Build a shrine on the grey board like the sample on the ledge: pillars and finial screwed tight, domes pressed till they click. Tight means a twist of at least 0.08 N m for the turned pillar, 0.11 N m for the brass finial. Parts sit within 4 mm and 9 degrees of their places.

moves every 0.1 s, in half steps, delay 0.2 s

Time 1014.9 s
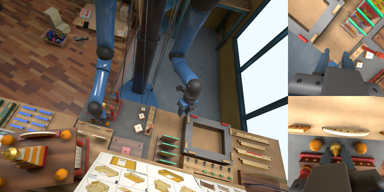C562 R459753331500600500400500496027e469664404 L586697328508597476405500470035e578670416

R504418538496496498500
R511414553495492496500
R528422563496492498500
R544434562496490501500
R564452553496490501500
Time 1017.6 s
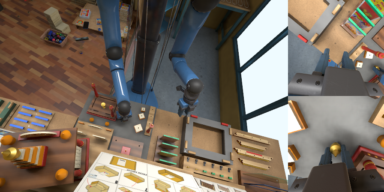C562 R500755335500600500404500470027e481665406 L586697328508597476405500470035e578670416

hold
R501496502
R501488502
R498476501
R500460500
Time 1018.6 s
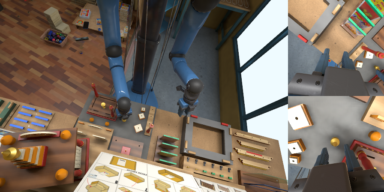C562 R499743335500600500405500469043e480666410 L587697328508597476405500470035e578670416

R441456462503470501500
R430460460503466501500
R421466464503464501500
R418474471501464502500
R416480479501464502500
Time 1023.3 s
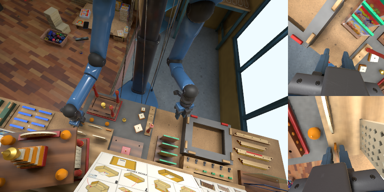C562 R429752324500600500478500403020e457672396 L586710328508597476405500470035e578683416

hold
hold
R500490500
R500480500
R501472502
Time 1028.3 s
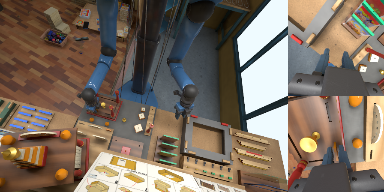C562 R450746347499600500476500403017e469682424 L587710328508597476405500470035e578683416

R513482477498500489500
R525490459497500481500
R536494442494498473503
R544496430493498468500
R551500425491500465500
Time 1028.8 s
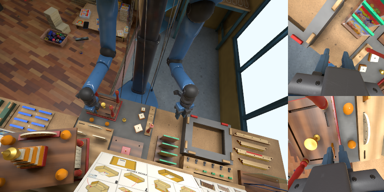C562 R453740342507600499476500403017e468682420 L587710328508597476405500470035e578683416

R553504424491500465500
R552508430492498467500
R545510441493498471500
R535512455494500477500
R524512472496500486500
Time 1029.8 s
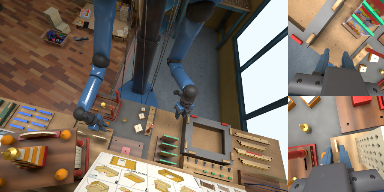C562 R472743314549587490478501402020e462673396 L587710328508597476405500470035e578683416

R509518499
R515528497
R519532497
R518528498
R512518499
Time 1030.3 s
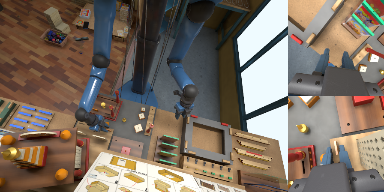C562 R474747314549587489478501402020e463672394 L587710328508597476405500470035e578683416

R504508499
hold
hold
R500498500498500501480
hold
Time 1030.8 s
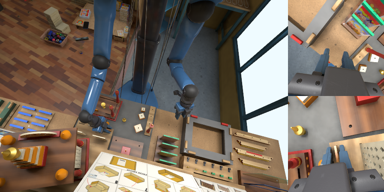C562 R477752313549587489478500402020e463671392 L587710328508597476405500470035e578683416

hold
hold
hold
hold
R500498500
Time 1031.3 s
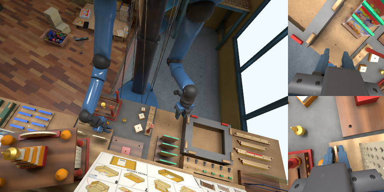C562 R477751313548587489478500402009e464671393 L587710328508597476405500470035e578683416

R500488500
R498478501
R500476500
R501480502
R500488500
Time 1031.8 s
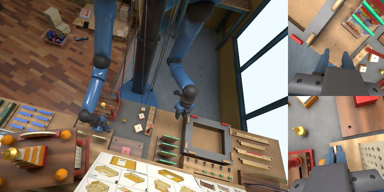C562 R477749313548587489478500402008e464672394 L587710328508597476405500470035e578683416

R500496500
hold
hold
R500494500 L500494500
R500480500e499482498 L500482500e499482503
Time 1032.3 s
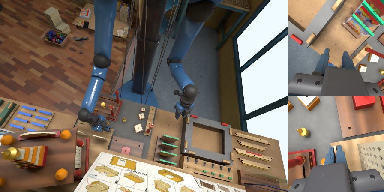C562 R477746313548587489478500402008e464673395 L587710328508597476405500470035e578683416

R500468500e499462498 L500466500e499464503
R500462500e499456498 L501462502e501458504
R499466503e500466500 L499468503e499466503
R500480500e500480500 L498480501e499480503
R500494500
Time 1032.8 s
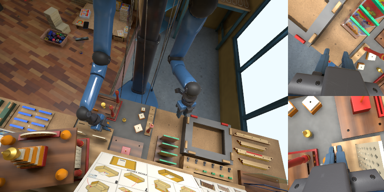C562 R477739313548587489478500402008e464666395 L587703328508597476405500470035e578677416

hold
hold
hold
R499498503
R498500511
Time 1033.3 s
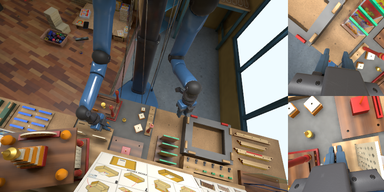C562 R477738313548587489478500402008e464664395 L586701328508597476405500470035e578675416

R496502522
R489504541500502500500
R483506557
R478508572
R477510580502502499500
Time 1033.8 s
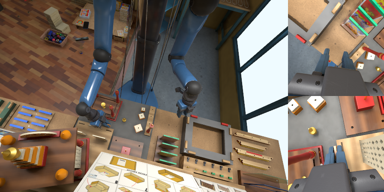C562 R475738320548587488477500403008e464667401 L586701328508597476405500470035e578675416

R487510574
R499508560
R506508542500500500500 L502500499
R507510524
R503512512
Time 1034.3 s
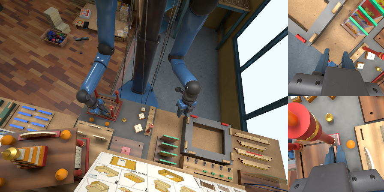C562 R472741339548587488476500403008e467673419 L586701328508597476405500470035e578675416

R501514504
hold
hold
hold
R502500499
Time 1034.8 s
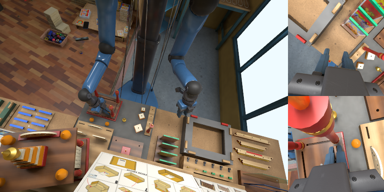C562 R472743341548587488476500403008e468673422 L587701328508597476405500470035e578675416

R503500498500502500500
R503502498
R502506499
R500508500
R500508500
R500510500501500497500
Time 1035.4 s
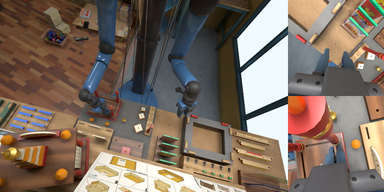C562 R473744341548587488475500403008e468673422 L587701328508597476405500470035e578675416

R500514500
R500514500
R504510499
hold
R502500499500500500500
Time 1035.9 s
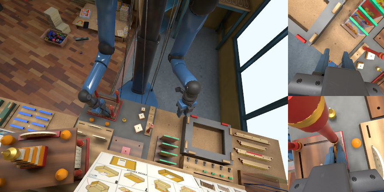C562 R472746341549586488475500403008e467673421 L586701328508597476405500470035e578675416

hold
hold
hold
hold
hold
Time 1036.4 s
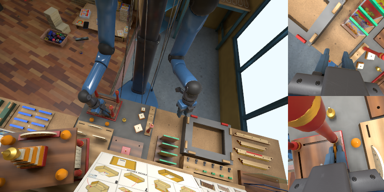C562 R472746340549586488475500403008e467673420 L587701328508597476405500470035e578675416

R502500499500500500510
R502500499500500500509
hold
hold
hold
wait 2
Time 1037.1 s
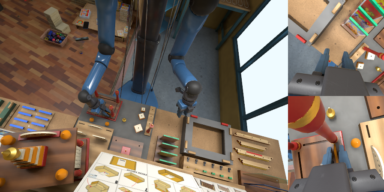C562 R472746340549586488475500403018e467673420 L587701328508597476405500470035e578675416

R497492502
R491482504
R483470507
R477460506
R477460498
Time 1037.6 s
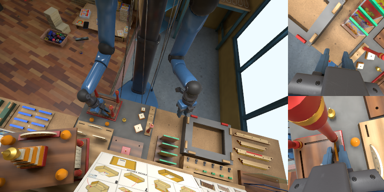C562 R471744341549586488475500403017e467673421 L587701328508597476405500470035e578675416

R484466487499500503522
R493466464501500509500
R504462442503498512500
R525458430503498515500
R546456428503500519500
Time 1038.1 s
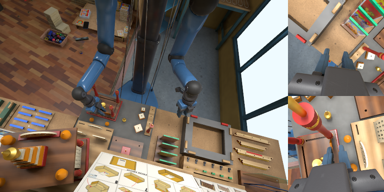C562 R467733336545588488475500403017e466673419 L586701328508597476405500470035e578675416

R565456439503500519500
R578460455504500517500
R587464468504498517500
R593466477504498517500
R595470484503500515500
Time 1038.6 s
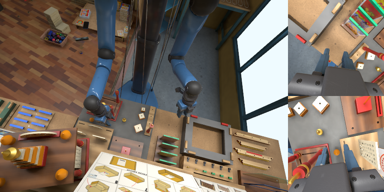C562 R483722320530595492476499403039e470669405 L587701328508597476405500470035e578675416

R597474490503500515500
R599476494504498514500
R600476495503498512500
R600480495503500512500
R600482498503500512500
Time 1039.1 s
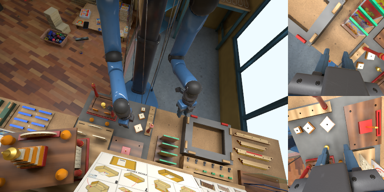C562 R510715316515599496477499403039e481665397 L587701328508597476405500470035e578675416

R594484497503500512500
R588488494503498512500
R572494493504498509500
R553500493502500506500
R533506495501500504500
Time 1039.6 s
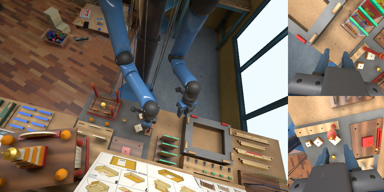C562 R535711315503600499478500403039e496656388 L587701328508597476405500470035e578675416

R515508497
R506506498
hold
hold
hold
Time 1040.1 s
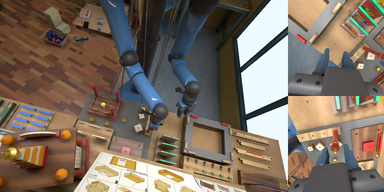C562 R542712313500600500478500403039e503651383 L587701328508597476405500470035e578675416

R503506501
R504516502
R504528502
R501536502
R500530500
R500520500
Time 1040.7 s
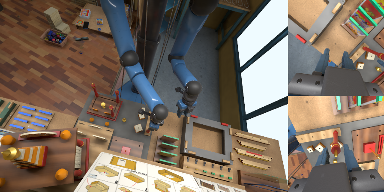C562 R542715314500600500478500403039e503650383 L587701328508597476405500470035e578675416

hold
R500502500
R500500500500500500461
hold
hold
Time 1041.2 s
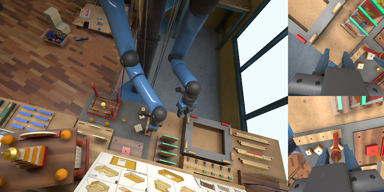C562 R543721314500600500478500403039e503650383 L587701328508597476405500470035e578675416

hold
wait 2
R500498500
R500488500
R498478501
R495474503500498500500
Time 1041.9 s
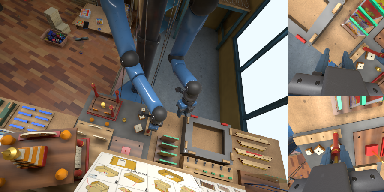C562 R543721314500600500478500403023e503650382 L587701328508597476405500470035e578675416

R488474503500496500500
R469478504500492500500
R445482508499486503500
R422484513499478503500
R403486517502474503500
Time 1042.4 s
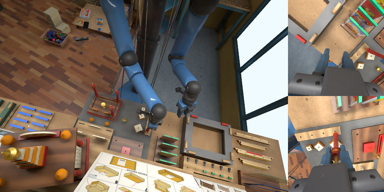C562 R541715314501600500480500402023e501653385 L587701328508597476405500470035e578675416

R395488520503474505500
R392488519502474506500
R394490518502476506500
R395490520502476506500
R394492521502474506500
